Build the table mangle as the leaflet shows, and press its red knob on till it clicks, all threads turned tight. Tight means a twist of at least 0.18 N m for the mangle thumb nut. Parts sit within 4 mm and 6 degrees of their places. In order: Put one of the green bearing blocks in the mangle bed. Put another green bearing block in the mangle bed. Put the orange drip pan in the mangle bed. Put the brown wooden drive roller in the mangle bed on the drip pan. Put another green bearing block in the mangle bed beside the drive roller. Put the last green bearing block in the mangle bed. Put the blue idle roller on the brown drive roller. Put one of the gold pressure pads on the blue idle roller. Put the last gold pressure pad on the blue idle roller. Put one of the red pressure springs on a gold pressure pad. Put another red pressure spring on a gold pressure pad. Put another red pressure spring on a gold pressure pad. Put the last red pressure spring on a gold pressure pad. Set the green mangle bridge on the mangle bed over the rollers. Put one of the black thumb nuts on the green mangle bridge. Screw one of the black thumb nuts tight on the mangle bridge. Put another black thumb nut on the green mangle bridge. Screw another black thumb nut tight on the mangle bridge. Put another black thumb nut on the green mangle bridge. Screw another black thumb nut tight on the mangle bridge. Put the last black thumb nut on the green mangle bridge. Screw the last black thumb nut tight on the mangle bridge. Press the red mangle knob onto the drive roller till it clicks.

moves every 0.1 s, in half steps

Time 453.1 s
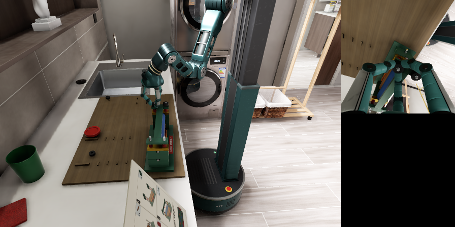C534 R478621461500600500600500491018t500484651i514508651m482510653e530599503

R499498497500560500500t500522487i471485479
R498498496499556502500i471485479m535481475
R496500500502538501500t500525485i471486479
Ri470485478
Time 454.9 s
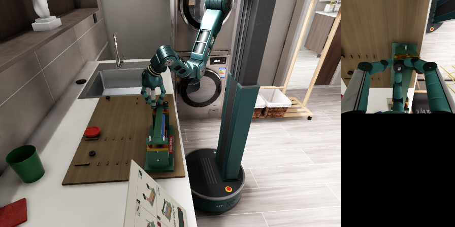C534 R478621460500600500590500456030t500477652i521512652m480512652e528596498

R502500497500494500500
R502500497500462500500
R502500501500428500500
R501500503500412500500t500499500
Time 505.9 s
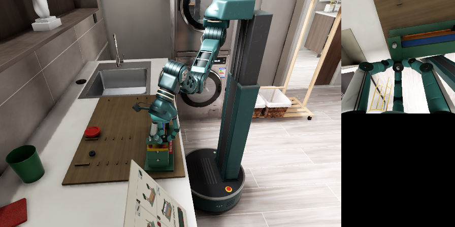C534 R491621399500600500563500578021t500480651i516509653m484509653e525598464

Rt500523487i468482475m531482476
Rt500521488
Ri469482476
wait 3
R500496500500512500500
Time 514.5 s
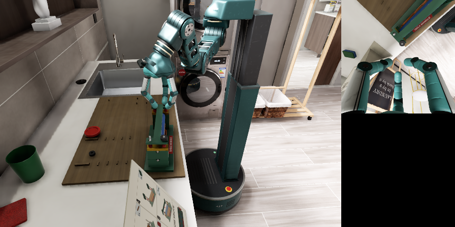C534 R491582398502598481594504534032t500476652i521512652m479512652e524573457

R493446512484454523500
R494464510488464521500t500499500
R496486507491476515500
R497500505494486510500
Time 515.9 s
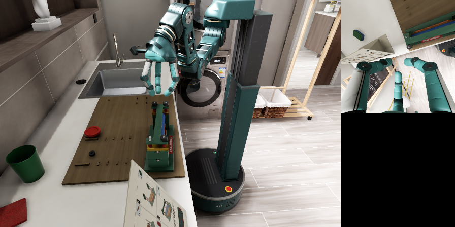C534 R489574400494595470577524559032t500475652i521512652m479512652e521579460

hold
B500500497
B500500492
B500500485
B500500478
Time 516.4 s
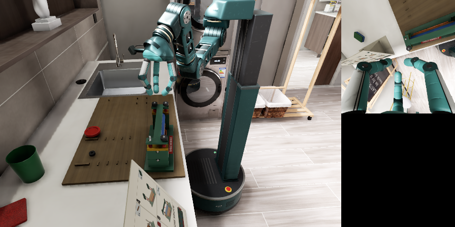C534 R486574401493595470578524558032t500475652i521512652m479512652e520579461

R498500503 B500500471
B500500465
B500500459
R499500502 B500500452
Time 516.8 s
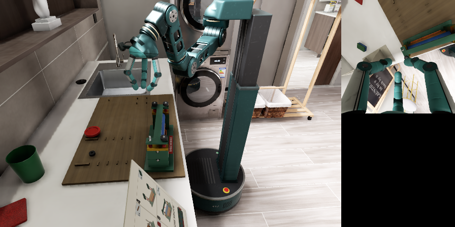C534 R473574411490595471583524550032t500475652i521512652m479512652e512579467

B500500446
B500500442
B500500437
R499500502 B500500432
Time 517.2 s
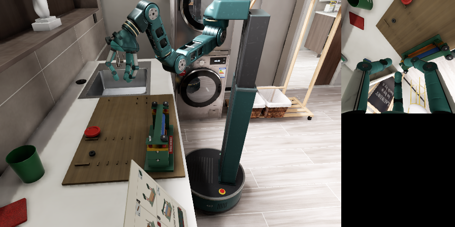C534 R453574431485595473591524535032t500475652i521512652m479512652e501579479

B500500428
B500500424
R500498502 B500500421
B500500418
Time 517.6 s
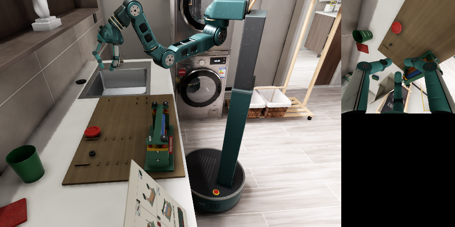C534 R432574462480595477596524514032t500475652i521512652m479512652e490579498

B500500417
B500500415
B500500414
B500500413
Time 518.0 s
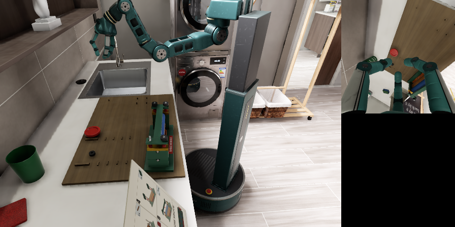C534 R417574500475595483597524489032t500475652i521512652m479512652e482579521

B500500414
B500500414
B500500416
R500500500 B500500417
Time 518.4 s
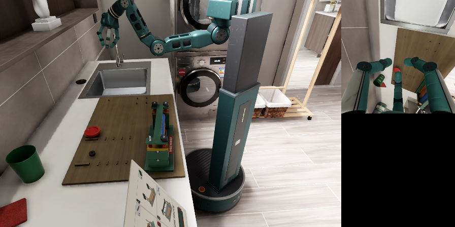C534 R413574542471595490591524465032t500475652i521512652m479512652e481579545

B500500420
B500500424
B500500427
B500500431
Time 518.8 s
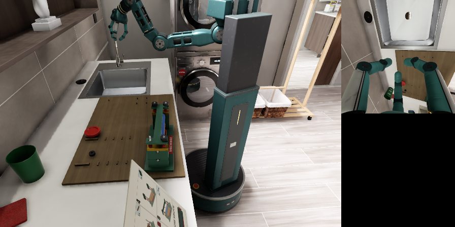C534 R418574579470595497580524446032t500475652i521512652m479512652e485579567

B500500435
B500500441
B500500446
R500500497 B500500452
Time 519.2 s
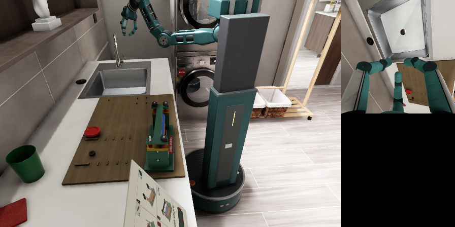C534 R428574607469595502569524432032t500475652i521512652m479512652e492579583

B500500457
B500500464
B500500470
B500500477
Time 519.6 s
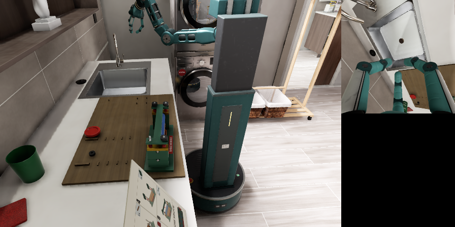C534 R437574623470595506561524425032t500475652i521512652m479512652e497579592

R499500497 B500500484
R498500496 B500500491
hold
hold
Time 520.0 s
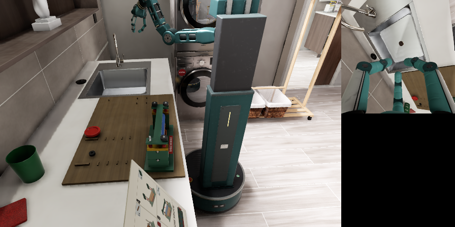C534 R439574627470595507559524423032t500475652i521512652m479512652e499579594

hold
hold
hold
B495500500
B484500500
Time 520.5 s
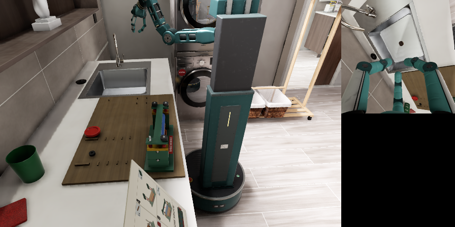C534 R439574627470595507559524423032t500475652i521512652m479512652e499579594

B470500500
B458500500
B448500500
B441500500
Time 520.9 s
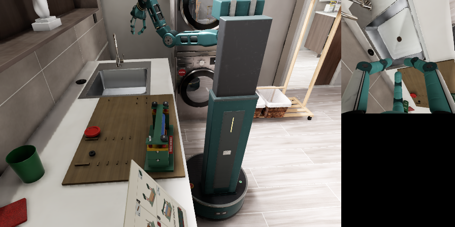C534 R441574611470595506559524423032t500475652i521512652m479512652e500579578

B437500500
B436500500
B439500500
B445500501
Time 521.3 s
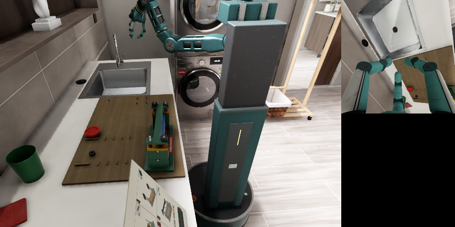C534 R443574583470595507559524423032t500475652i521512652m479512652e502579551

B454500501
B465500500
B478500500
B491500500
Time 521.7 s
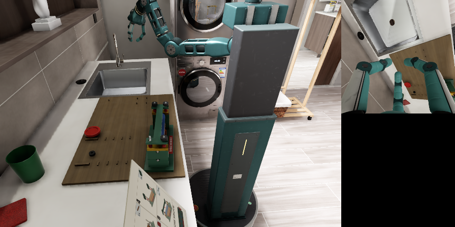C534 R444574566470595507559524423032t500475652i521512652m479512652e504579535

hold
hold
hold
hold
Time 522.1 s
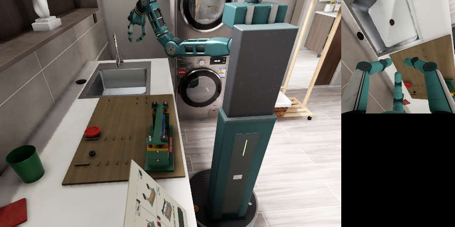C534 R444574568470595506559524423032t500475652i521512652m479512652e504579535

hold
B500500502
B500500506
B500500513
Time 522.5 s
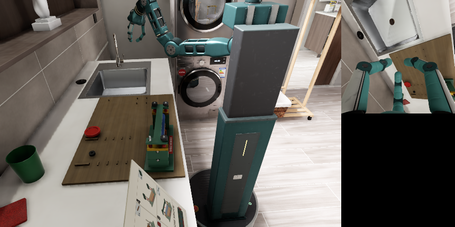C534 R443574566470595507559524423032t500475652i521512652m479512652e503579534

B500500521
B500500528
R499500494 B500500535
B500500541
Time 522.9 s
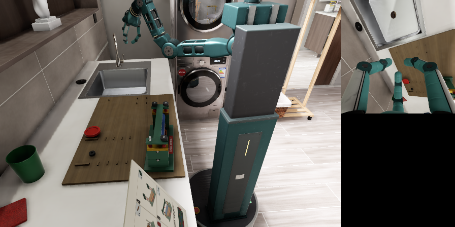C534 R437574555470595504565524428032t500475652i521512652m479512652e499579528

B500500547
B500500553
B500500558
B500500563
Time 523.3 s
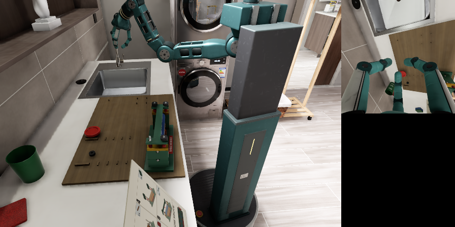C534 R427574532469595499575524439032t500475652i521512652m479512652e493579514

R500500497 B500500568
B500500572
B500500576
B500500579
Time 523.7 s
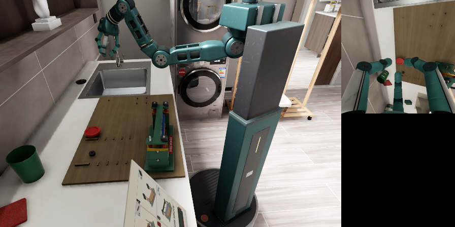C534 R419574498470595493587524456032t500475652i521512652m479512652e487579495

B500500581
B500500583
B500500585
B500500586
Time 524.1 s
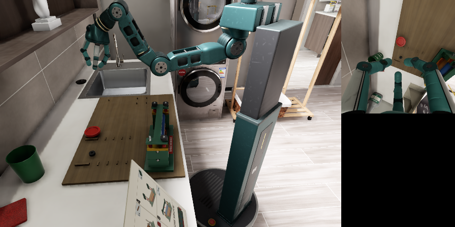C534 R419574458473595486595524479032t500475652i521512652m479512652e486579471

R500498500 B500500587
B500500586
B500500586
R502500500 B500500583
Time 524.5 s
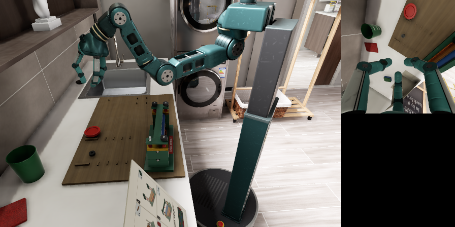C534 R429574417477595480597524503032t500475652i521512652m479512652e491579447

B500500581
B500500578
B500500575
B500500571
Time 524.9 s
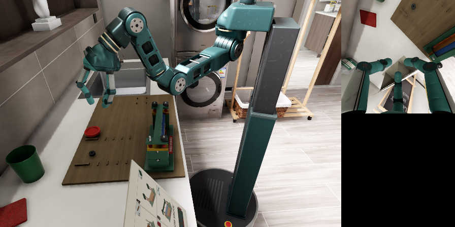C534 R448574383483595475594524526032t500475652i521512652m479512652e501579426

B500500568
B500500563
R499498502 B500500558
B500500551
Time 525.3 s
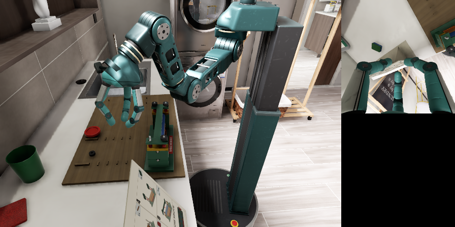C534 R469574359488595472587524543032t500475652i521512652m479512652e512579412

B500500545
R499500504 B500500539
B500500533
R497500501 B500500526
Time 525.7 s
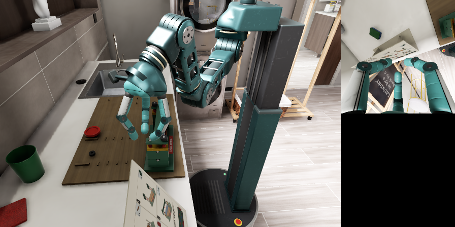C534 R484574347491595471581524553032t500475652i521512652m479512652e520579404

B500500519
B500500512
R498500504 B500500506
hold
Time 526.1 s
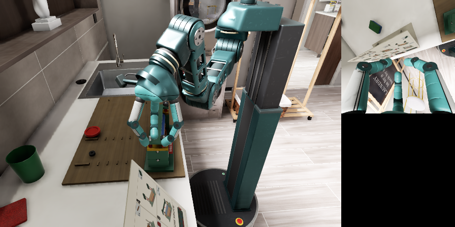C534 R489574343492595470579524557032t500475652i521512652m479512652e523579402

hold
hold
hold
R483498506502502501500t500497500i503502500m497502500
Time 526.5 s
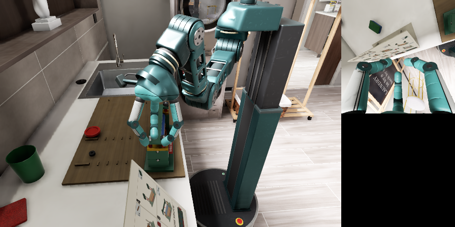C534 R489574343492595471579524557033t500475652i521512652m479512652e523579402

R461498513503506499500
R438510520505510498500t500498500i502501500m498501500
R423524528507514499500
R408538538507516499500
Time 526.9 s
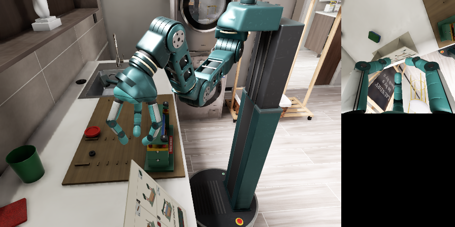C534 R474577348491596475584521551038t500472652i524514652m476514652e517577405

R397548546508518498500
R394558555508518498500
R397562562508518498500
R401564566509518496500
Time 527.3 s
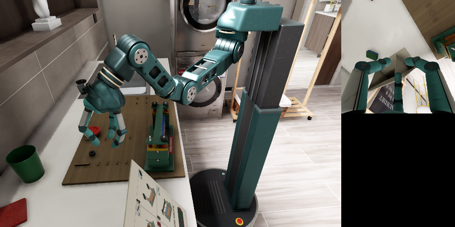C534 R452590360490598483590516541038t500472652i524514652m476514652e507580413

R406564569509518496500
R411568574508518498500
R415570579506518497500
R422572582506516497500
